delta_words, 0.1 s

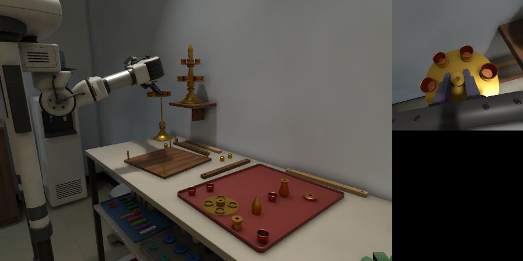R -217 105 1449, 57 71 42, 60 0 -80, 24. Base. Camera 387, 0 22 97, 100 1 0

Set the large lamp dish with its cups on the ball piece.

R right 9 down 7 away 11 tipaway 0 close 13 B500500500
